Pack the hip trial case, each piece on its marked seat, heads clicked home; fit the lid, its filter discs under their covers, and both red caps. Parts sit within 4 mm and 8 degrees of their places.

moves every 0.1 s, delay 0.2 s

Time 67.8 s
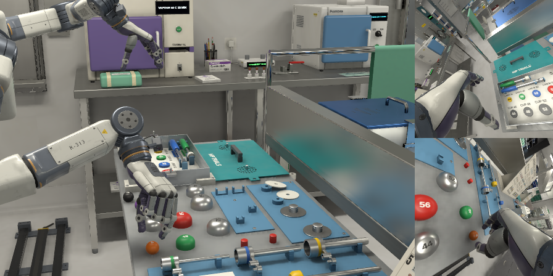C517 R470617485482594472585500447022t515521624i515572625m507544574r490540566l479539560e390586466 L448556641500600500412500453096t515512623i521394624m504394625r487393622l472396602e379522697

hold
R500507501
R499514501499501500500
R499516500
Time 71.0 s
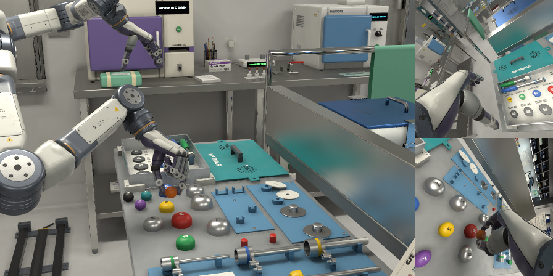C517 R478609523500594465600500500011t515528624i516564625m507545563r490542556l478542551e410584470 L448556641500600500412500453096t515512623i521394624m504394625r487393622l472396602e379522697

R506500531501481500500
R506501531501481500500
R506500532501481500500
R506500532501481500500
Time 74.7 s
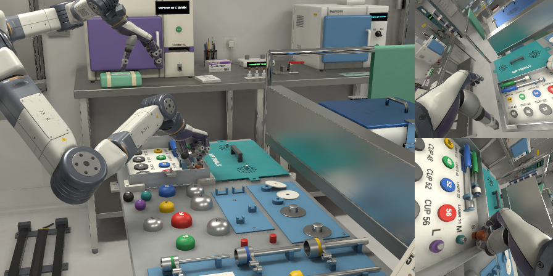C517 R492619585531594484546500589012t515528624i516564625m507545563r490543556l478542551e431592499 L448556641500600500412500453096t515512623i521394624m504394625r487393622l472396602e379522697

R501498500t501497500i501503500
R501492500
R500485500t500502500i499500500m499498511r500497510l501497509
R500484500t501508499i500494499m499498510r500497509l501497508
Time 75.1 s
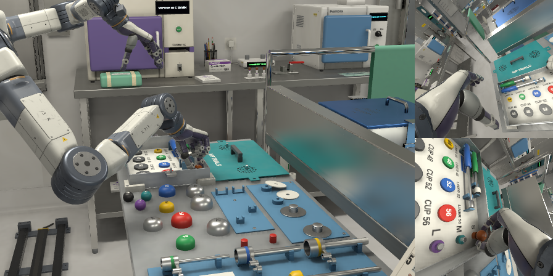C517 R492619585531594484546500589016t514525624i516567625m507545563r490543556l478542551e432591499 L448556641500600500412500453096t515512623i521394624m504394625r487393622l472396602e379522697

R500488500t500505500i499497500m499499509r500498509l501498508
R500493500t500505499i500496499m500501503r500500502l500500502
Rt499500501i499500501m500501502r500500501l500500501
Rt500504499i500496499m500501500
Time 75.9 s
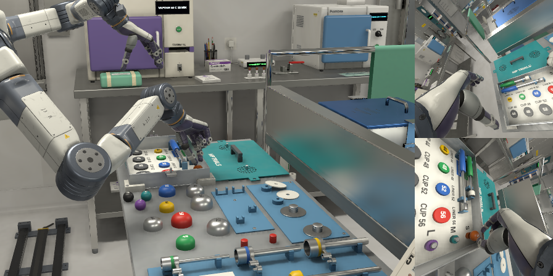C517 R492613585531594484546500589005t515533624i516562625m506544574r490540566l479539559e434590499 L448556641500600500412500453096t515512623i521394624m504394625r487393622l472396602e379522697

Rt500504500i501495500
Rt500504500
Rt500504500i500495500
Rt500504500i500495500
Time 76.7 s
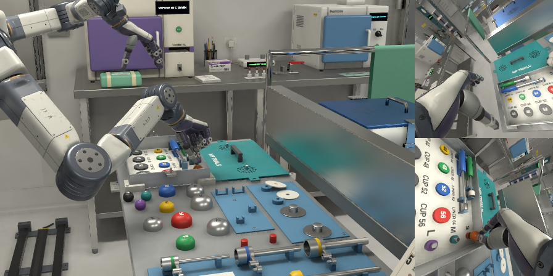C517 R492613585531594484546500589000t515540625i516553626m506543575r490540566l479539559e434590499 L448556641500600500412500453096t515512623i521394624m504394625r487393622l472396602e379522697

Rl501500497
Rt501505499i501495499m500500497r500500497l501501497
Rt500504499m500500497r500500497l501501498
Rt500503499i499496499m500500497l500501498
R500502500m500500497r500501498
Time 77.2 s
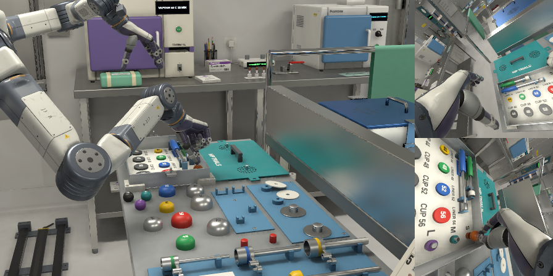C517 R492613585531594484546500589000t515541624i518552626m506544571r490540562l479540556e434590499 L448556641500600500412500453096t515512623i521394624m504394625r487393622l472396602e379522697

R500505500i500497499m500500499r500501500
R500507500t500505498l500500501
R500508500
R500508500
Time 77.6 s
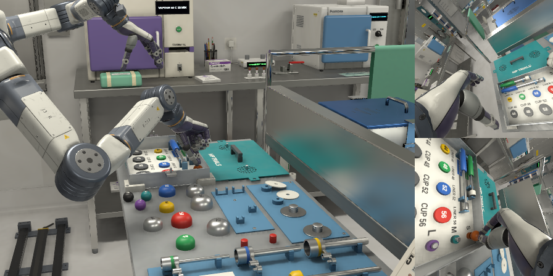C517 R491614585531594484546500589000t515540624i517551626m506544568r490541561l479540555e433590499 L448556641500600500412500453096t515512623i521394624m504394625r487393622l472396602e379522697

R500510499500500501500t501508497i502492497
R500510499
R501509499t502508498
R501505499
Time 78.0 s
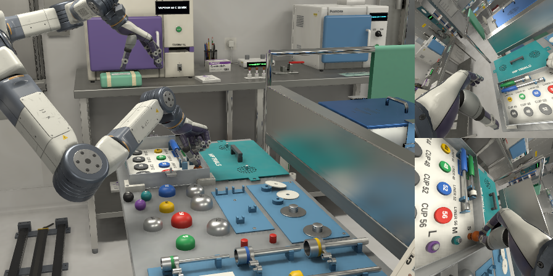C517 R491615585532594485546499589000t514540624i517551626m506544568r490541561l479540556e433590499 L448555641500600500412500453096t515512623i521394624m504394625r487393622l472396602e379522697

R500501498t502509498i501491497
R500498499
hold
Rt502509497i501490496
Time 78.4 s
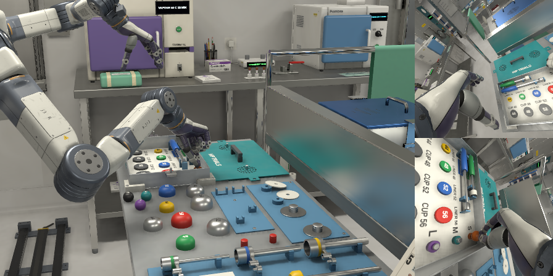C517 R491615585531594485546499589000t514541624i517552626m506544568r490541561l479540556e433590499 L448556641500600500412500453096t515512623i521394624m504394625r487393622l472396602e379522697

Rt502511496i501489496m500500499r500500499l500500499
Rt502512496i502488496
Rt502513495i502487495m500501498r499501498l500500498
R500501499t502514495i502486494m500501498
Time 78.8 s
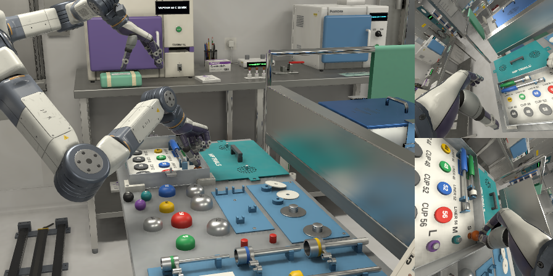C517 R491615585531594485546500589000t514542624i517551626m506544568r490541561l478540555e433590499 L448556641500600500412500453096t515512623i521394624m504394625r487393622l472396602e379522697

R500502499t501503500i499500500m501500500r499500500l501500500
R500503500t502509498i501494498m500499503r500499502l501500502
R500507500t502507498i501496499m500499502
R500511499t502510497i502492497
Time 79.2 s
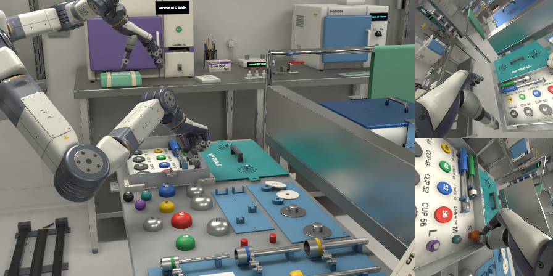C517 R492615585531594485546499589000t513540625i517550625m507544567r490542560l479540554e433590499 L448556641500600500412500453096t515512623i521394624m504394625r487393622l472396602e379522697

R500511499i502491497
R500508499t502510497i501490496
R500503499
R500498499
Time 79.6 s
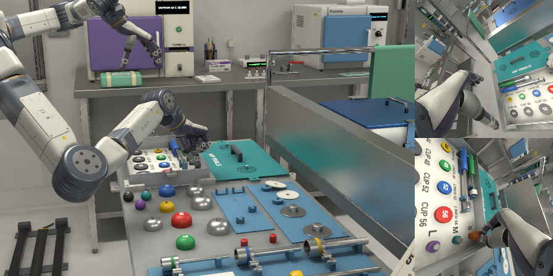C517 R492616585532594485546498589000t513541625i517551626m506543568r490541561l479540556e432591499 L448555641500600500412500453096t515512623i521394624m504394625r487393622l472396602e379522697

R500497499
hold
Rt503511497i502491497r500500499l500500499
R500499500t503512496i502490496m500500499
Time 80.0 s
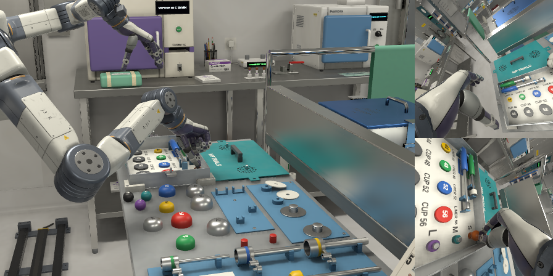C517 R492615585530594485546500589000t513541625i517551625m506543568r490541561l479540556e433590499 L449556641500600500412500453096t515512623i521394624m504394625r487393622l472396602e379522697

R500498500t503513496i502488496r500501498l500500498
R497489497500501500500t503512496i502488496m500501498
R492479492501502501500i502487495
R481479480503506504500t503505498i501495498m500500501r500500501l501500501
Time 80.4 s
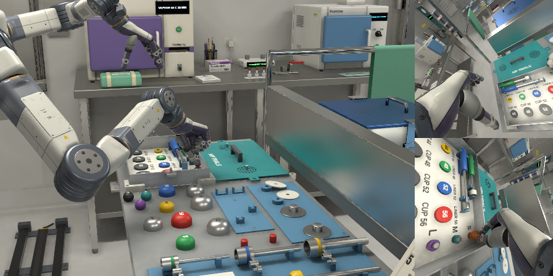C517 R491614585530594485546500589000t513542625i517552626m506543568r490541560l478540554e433590499 L448556641500600500412500453096t515512623i521394624m504394625r487393622l472396602e379522697

R471486469505510507500t502490500i498514502m500499505r500500502l500500502
R467492465507513508500t502480499i498523501m500499507r500497504l501498503
R468496466508514509500t501481499m500500506r500498504l501498503
R469500467507514510500i498518499l501499503
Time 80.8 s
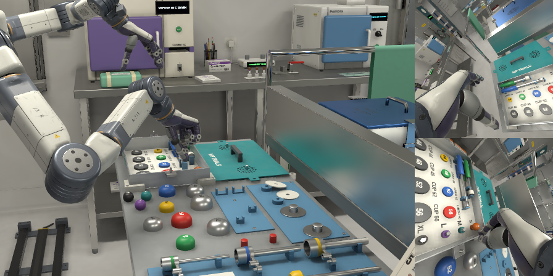C517 R482607575523596487555498583000t514538625i517553626m506543570r490542561l478540555e430587491 L448556641500600500412500453096t515512623i521394624m504394625r487393622l472396602e379522697

R470503467507514510500i499507499r500500502
R469508466507514509500i499502499e461490465
R468513466506513508500r500501502l500500501
R474520473504509506500
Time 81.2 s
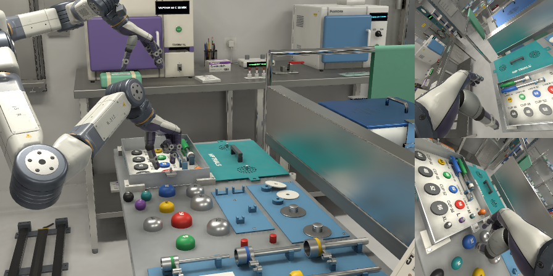C517 R469607562508600495571498570023t515521624i515574626m506544574r490540565l479539558e419583475 L448556641500600500412500453096t515512623i521394624m504394625r487393622l472396602e379522697

R484524483502505503500t500501501i500499500
R493519492
R498511498
R500505500
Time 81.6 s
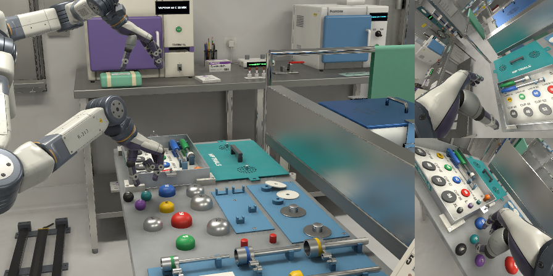C517 R459616552501600500579499561023t515520624i515573625m506544574r490540566l479539559e401581465 L448555641500600500412500453096t515512623i521394624m504394625r487393622l472396602e379522697

R499502500500500501500
hold
hold
R501507499
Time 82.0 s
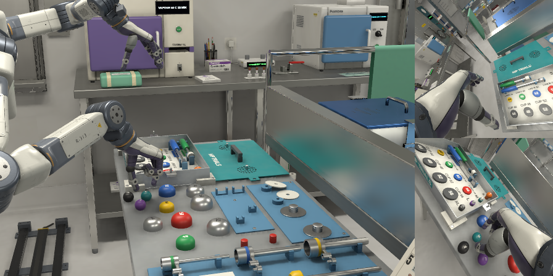C517 R459617551500600500579500561022t515521625i515573625m506544574r490540566l479539559e399582465 L448556641500600500412500453096t515512623i521394624m504394625r487393622l472396602e379522697

R501514499
R500516500
R499512500t500506500i500495500
R500508500
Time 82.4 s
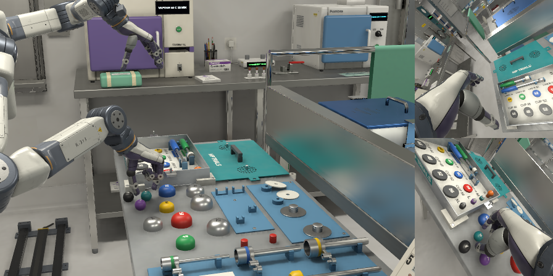C517 R459620551500600500579500561022t515521625i515573625m506544574r490540566l479539559e398583465 L448556641500600500412500453096t515512623i521394624m504394625r487393622l472396602e379522697

R500505500t500507500i500495500
Rt500506500i500495500
Rt500506500i500495500
Rt500504499i500496499
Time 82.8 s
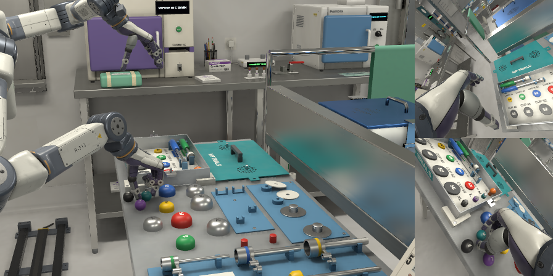C517 R459624551500600500579500561014t515527625i515568626m506544574r490540566l479539559e397584466 L448556641500600500412500453096t515512623i521394624m504394625r487393622l472396602e379522697

Rt501510497i501490497m500500498r500500498l500501499
Rt502516495i503484495m500500497r500500497l501500497
Rt502517494i503483495
Rt502518494i503482495m500500497r500500497l501501497
Rm500500497r500500497l501501497
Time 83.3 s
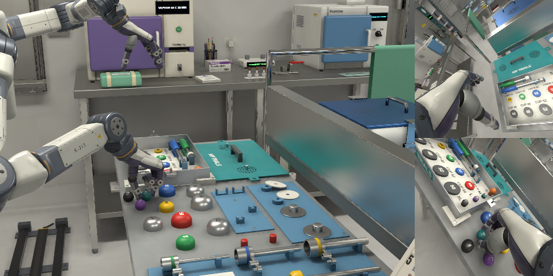C517 R459624551500600500579500561011t515529625i515566625m507544573r490541565l479539558e397584466 L448556641500600500412500453096t515512623i521394624m504394625r487393622l472396602e379522697

Rm500500497
R500499500i502482494m500500497r500500497l500500498
R500496500
R500489500m500500497r500501497l500500498
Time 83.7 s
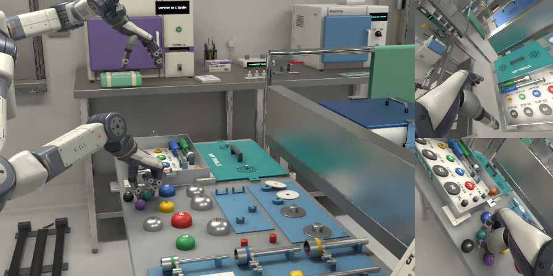C517 R459624551500600500579500561010t515530624i516566626m507544570r490540562l479540555e397584466 L448556641500600500412500453096t515512623i521394624m504394625r487393622l472396602e379522697

R501480501
R504468506m500500497r500501498l500501498
R509460513
R517465524m500501498r499501498
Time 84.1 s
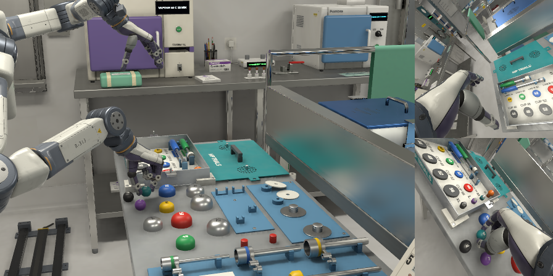C517 R459620551500600500579500561010t515530624i516566625m507544566r490541558l479540553e399582465 L448556641500600500412500453096t515512623i521394624m504394625r487393622l472396602e379522697

R524475533
R528487539m500501499l500501499
R530496541
R529505541
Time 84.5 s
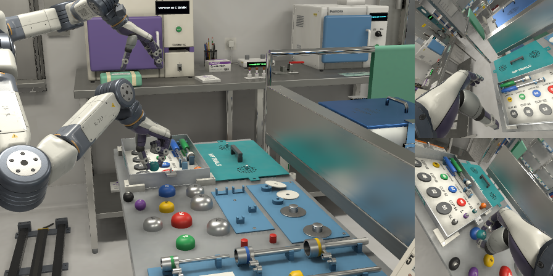C517 R465606560500600500579500561010t515530624i516566625m507545563r490542556l479541551e415583472 L448556641500600500412500453096t515512623i521394624m504394625r487393622l472396602e379522697

R526512538
R519520527
R512525516
R505521507
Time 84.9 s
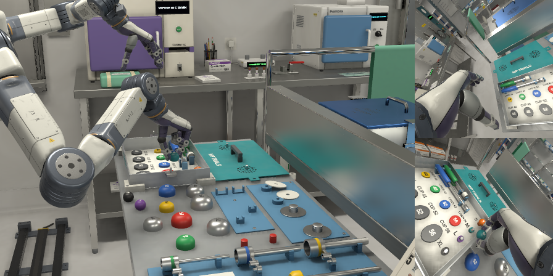C517 R477607577499600500579501561010t515530624i516566625m507545563r490542556l478542551e428590492 L448556641500600500412500453096t515512623i521394624m504394625r487393622l472396602e379522697

R501511502
R500504500
hold
hold
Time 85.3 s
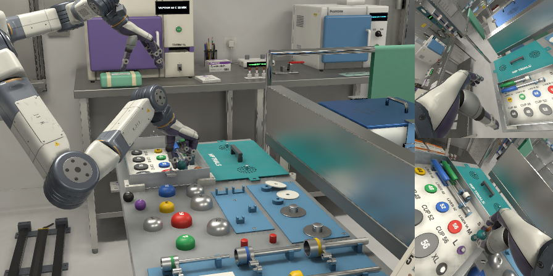C517 R480615582500600500579500561010t515530624i516566625m507545563r490542556l478542551e428593496 L448556641500600500412500453096t515512623i521394624m504394625r487393622l472396602e379522697

hold
R499503499
R499505499
R500506500
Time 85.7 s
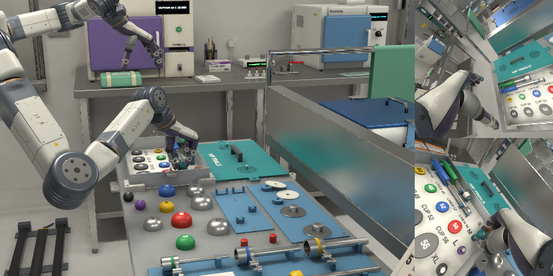C517 R480615582500600500579500561010t515530624i516566625m507545563r490542556l478542551e428593496 L448556641500600500412500453096t515512623i521394624m504394625r487393622l472396602e379522697

R500505500
R500504500
R500503500
R500502500
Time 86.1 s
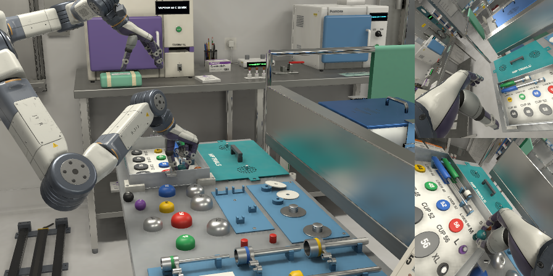C517 R480617582500600500579500561010t515530624i516566625m507545563r490542556l478542551e427594495 L448556641500600500412500453096t515512623i521394624m504394625r487393622l472396602e379522697

hold
hold
R500503500
R500505500
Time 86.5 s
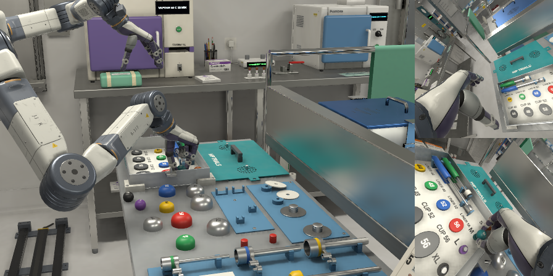C517 R480618582500600500579500561010t515530624i516566625m507545563r490542556l478542551e426594495 L448556641500600500412500453096t515512623i521394624m504394625r487393622l472396602e379522697

R500506500
R500506500
hold
Rt500513496i501487496r500501500
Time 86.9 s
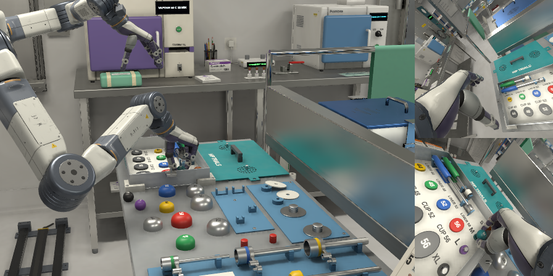C517 R480619582500600500579500561011t515529624i516565625m507545563r490542556l478542551e426594495 L448556641500600500412500453096t515512623i521394624m504394625r487393622l472396602e379522697

R501502499t500505499i500496499
R501501499t500499500i500501500r500499500
R501500499t500497500i501503500r500499500
R501499500t500497500i501504500
